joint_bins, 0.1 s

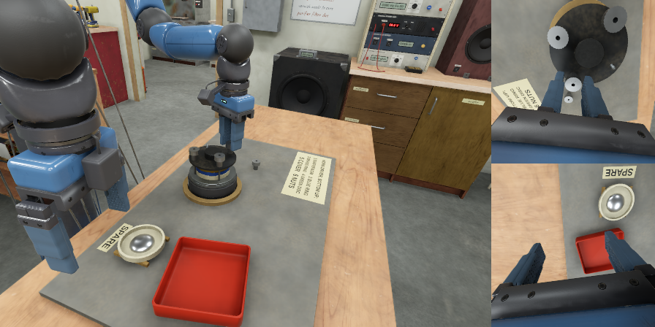R joints 35 16 100 0 -115 -35, 438 -465 1029, 0 0 -100, 0 100 0, 94. L joints -35 33 64 0 -98 89, 531 -99 988, 0 0 -100, -81 58 0, 30. Torso joints 825. Base. Camera 655 -673 1287, -12 84 -52, 98 18 7

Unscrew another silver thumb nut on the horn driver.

128 128 128 128 128 128 255 128 128 128 128 128 82 81 128 128 128 128
